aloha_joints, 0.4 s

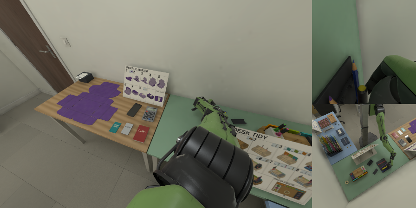R joints -3 58 34 -56 40, 119 -818 42, -75 -28 -60, 36 -93 -1, 3, tips 15 34 125, 15 61 126, 7 45 63, -10 43 56. Torso joints 732. Base. Head -49 46. Camera 103 -61 709, 46 -52 -72, -75 -66 0
[-0.048, 1.007, 0.599, -0.969, 0.690, 0.03, 0.015, 0.034, 0.125, 0.015, 0.061, 0.126, 0.007, 0.045, 0.063, -0.010, 0.043, 0.056, 0.732, 0.000, 0.000, 0.000, -0.851, 0.800]

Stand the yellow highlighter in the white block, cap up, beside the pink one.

[-0.051, 1.006, 0.603, -0.972, 0.693, 0.00, 0.016, 0.043, 0.122, 0.017, 0.052, 0.123, 0.007, 0.045, 0.064, -0.010, 0.043, 0.056, 0.780, 0.000, 0.000, 0.000, -0.851, 0.800]
